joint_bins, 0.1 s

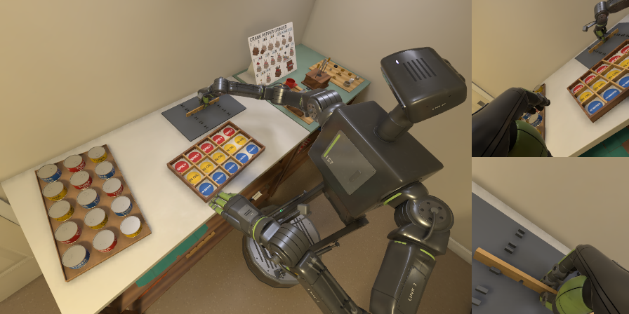R joints -12 57 25 86 24 -74 58, 350 -693 24, 2 -4 -100, 32 -95 5, 2, tips 15 37 124, 24 52 126, 6 54 125, -10 40 60, -20 38 56. L joints 70 36 -55 107 85 -62 -5, 473 11 245, 10 -27 -96, -34 89 -29, 96, tips 15 12 123, 21 -106 124, 4 -106 125, -13 -107 122, -28 -104 102. Torso joints 459. Base. Camera 626 220 851, -31 -52 -80, -92 37 12

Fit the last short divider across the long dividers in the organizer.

128 129 129 129 129 127 128 0 128 128 128 128 128 128 128 128 128 128 128 128 128 128 128 128 128 128 128 128 128 128 255 128 128 128 128 128 128 128 128 128 128 128 128 128 128 128 128 128 128 128
